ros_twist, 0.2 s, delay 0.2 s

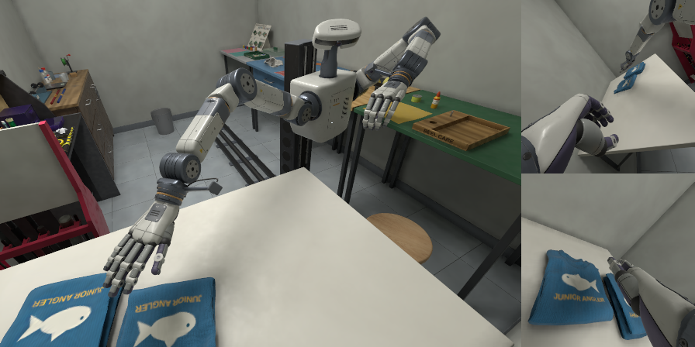R 306 -935 894, 16 -29 -94, 46 -82 33, 29, tips 55 104 74, 27 143 97, 4 153 102, -18 145 97, -40 123 85. L 407 -285 1036, 4 -42 -91, -8 90 -42, 22, tips 15 -28 124, 21 -66 125, 4 -65 125, -13 -67 121, -28 -68 109. Base. Camera 705 -973 1362, -62 53 -58, 67 74 -5

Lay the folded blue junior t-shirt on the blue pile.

right_twist: {linear: {x: -0.061, y: -0.003, z: 0.012}, angular: {x: 0.06, y: 0.02, z: -0.13}}
right_gripper: {position: 0.029}
right_thumb: {thumb_x: 0.000, thumb_y: 0.000, thumb_z: 0.000}
right_index: {index_x: 0.000, index_y: 0.000, index_z: 0.000}
right_middle: {middle_x: 0.000, middle_y: 0.000, middle_z: 0.000}
right_ring: {ring_x: 0.000, ring_y: 0.000, ring_z: 0.000}
right_little: {little_x: 0.000, little_y: 0.000, little_z: 0.000}
left_twist: {linear: {x: 0.000, y: 0.000, z: 0.000}, angular: {x: 0.00, y: 0.00, z: 0.00}}
left_gripper: {position: 0.023}
left_thumb: {thumb_x: 0.000, thumb_y: 0.000, thumb_z: 0.000}
left_index: {index_x: 0.000, index_y: 0.000, index_z: 0.000}
left_middle: {middle_x: 0.000, middle_y: 0.000, middle_z: 0.000}
left_ring: {ring_x: 0.000, ring_y: 0.000, ring_z: 0.000}
left_little: {little_x: 0.000, little_y: 0.000, little_z: 0.000}
cmd_vel: {linear: {x: 0.000, y: 0.000}, angular: {z: 0.00}}
